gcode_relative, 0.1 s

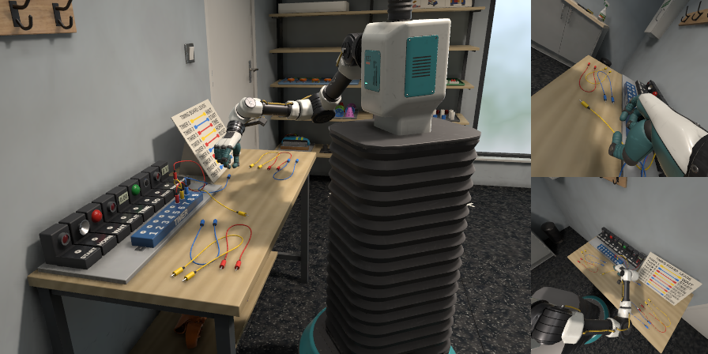R 437 -304 834, 9 26 -96, 62 74 26, 11, tips 18 29 107, 17 66 108, 6 44 74, -10 40 66, -22 39 59. Base. Camera 688 1077 1307, -25 -91 -34, -96 27 -3

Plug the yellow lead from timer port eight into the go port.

G91 G1 X0.9 Y0.6 Z-0.3 A0.0 B0.0 C0.0 S11.6
M100 (base) 13.3 23.3 0.0
